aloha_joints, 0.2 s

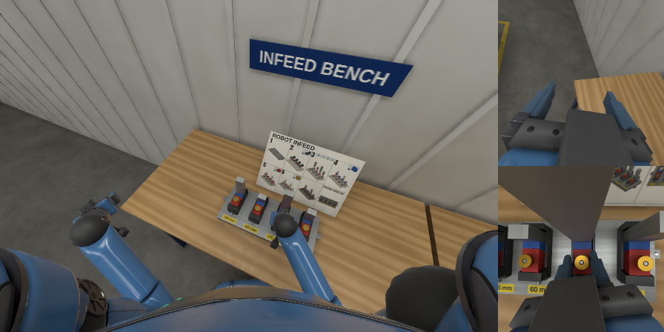R joints -23 -18 122 -18 -80 38, 405 -151 84, 47 -13 -87, -26 -96 0, 35. L joints 43 -10 138 0 -75 4, 392 507 265, 59 55 -60, 71 -70 5, 94. Torso joints 783. Base. Camera 103 -3 851, 61 -2 -79, -3 -100 0
[0.751, -0.170, 2.401, -0.001, -1.302, 0.066, 1.00, -0.404, -0.318, 2.125, -0.314, -1.401, 0.659, 0.37, 0.783, 0.000, 0.000, 0.000]

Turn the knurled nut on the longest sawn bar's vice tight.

[0.751, -0.170, 2.401, -0.001, -1.302, 0.066, 1.00, -0.254, -0.372, 2.160, -0.084, -1.275, 0.165, 0.37, 0.783, 0.000, 0.000, 0.000]
